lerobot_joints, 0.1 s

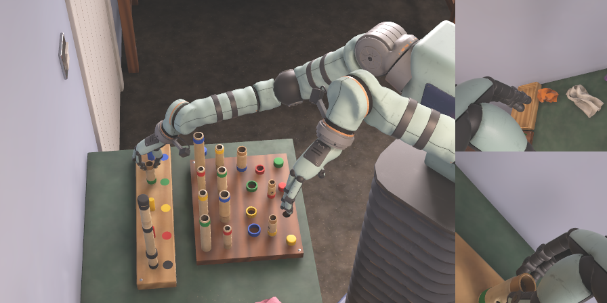R joints 9 41 20 63 39 -59 32, 410 -659 89, 2 -4 -100, 75 -66 4, 16, tips 14 22 105, 20 50 106, 5 52 105. L joints 122 23 -75 63 119 -107 100, 503 -79 597, 0 0 -100, -100 0 0, 81, tips 13 10 103, 18 -89 104, 3 -90 105. Torso joints 410. Base. Camera 1174 381 1668, -46 -45 -77, -69 73 -1
{"right_j1.pos": 8.8, "right_j2.pos": 40.8, "right_j3.pos": 19.9, "right_j4.pos": 63.1, "right_j5.pos": 39.1, "right_j6.pos": -58.9, "right_j7.pos": 31.7, "right_grip.pos": 20, "right_thumb_x.pos": 13.8, "right_thumb_y.pos": 22.1, "right_thumb_z.pos": 104.7, "right_index_x.pos": 19.6, "right_index_y.pos": 50.3, "right_index_z.pos": 105.9, "right_middle_x.pos": 5.1, "right_middle_y.pos": 52.0, "right_middle_z.pos": 105.4, "left_j1.pos": 121.8, "left_j2.pos": 23.2, "left_j3.pos": -74.7, "left_j4.pos": 62.9, "left_j5.pos": 118.9, "left_j6.pos": -107.3, "left_j7.pos": 100.4, "left_grip.pos": 100, "left_thumb_x.pos": 12.7, "left_thumb_y.pos": 10.3, "left_thumb_z.pos": 103.3, "left_index_x.pos": 17.8, "left_index_y.pos": -89.0, "left_index_z.pos": 104.3, "left_middle_x.pos": 3.4, "left_middle_y.pos": -89.5, "left_middle_z.pos": 105.2, "t1.pos": 410.1, "forward.pos": 0.0, "left.pos": 0.0, "turn_left.pos": 0.0}

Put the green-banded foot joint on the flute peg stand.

{"right_j1.pos": 9.0, "right_j2.pos": 40.5, "right_j3.pos": 19.5, "right_j4.pos": 62.0, "right_j5.pos": 38.5, "right_j6.pos": -57.5, "right_j7.pos": 31.2, "right_grip.pos": 2, "right_thumb_x.pos": 14.8, "right_thumb_y.pos": 38.2, "right_thumb_z.pos": 99.7, "right_index_x.pos": 18.0, "right_index_y.pos": 40.8, "right_index_z.pos": 102.7, "right_middle_x.pos": 4.8, "right_middle_y.pos": 44.3, "right_middle_z.pos": 102.2, "left_j1.pos": 121.8, "left_j2.pos": 23.3, "left_j3.pos": -74.7, "left_j4.pos": 63.0, "left_j5.pos": 118.9, "left_j6.pos": -107.3, "left_j7.pos": 100.4, "left_grip.pos": 100, "left_thumb_x.pos": 12.7, "left_thumb_y.pos": 10.3, "left_thumb_z.pos": 103.3, "left_index_x.pos": 17.8, "left_index_y.pos": -89.0, "left_index_z.pos": 104.3, "left_middle_x.pos": 3.4, "left_middle_y.pos": -89.5, "left_middle_z.pos": 105.2, "t1.pos": 410.1, "forward.pos": 0.1, "left.pos": -0.1, "turn_left.pos": 0.0}
